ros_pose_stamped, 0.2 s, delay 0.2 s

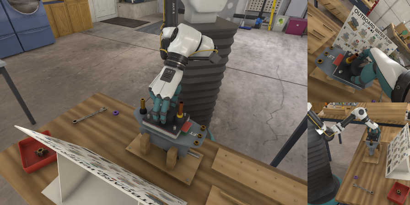R 504 -326 213, 0 0 -100, 70 -72 0, 61, tips 15 8 124, 24 84 125, 6 84 125, -10 43 55, -22 42 51. Base. Camera 891 -458 562, -77 18 -61, 21 98 1
pose: {position: {x: 0.5040, y: -0.3262, z: 0.2132}, orientation: {x: -0.926, y: -0.377, z: 0.000, w: 0.000}}
gripper: {position: 0.0614}
thumb: {thumb_x: 0.0149, thumb_y: 0.0076, thumb_z: 0.1244}
index: {index_x: 0.0238, index_y: 0.0837, index_z: 0.1253}
middle: {middle_x: 0.0062, middle_y: 0.0844, middle_z: 0.1250}
ring: {ring_x: -0.0098, ring_y: 0.0433, ring_z: 0.0554}
little: {little_x: -0.0220, little_y: 0.0416, little_z: 0.0508}
base: {forward: 0.0000, left: 0.0000, turn_left: 0.000}

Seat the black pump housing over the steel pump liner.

gripper: {position: 0.0713}
thumb: {thumb_x: 0.0153, thumb_y: 0.0033, thumb_z: 0.1244}
index: {index_x: 0.0238, index_y: 0.0897, index_z: 0.1253}
middle: {middle_x: 0.0062, middle_y: 0.0904, middle_z: 0.1250}
ring: {ring_x: -0.0097, ring_y: 0.0415, ring_z: 0.0626}
little: {little_x: -0.0217, little_y: 0.0397, little_z: 0.0565}
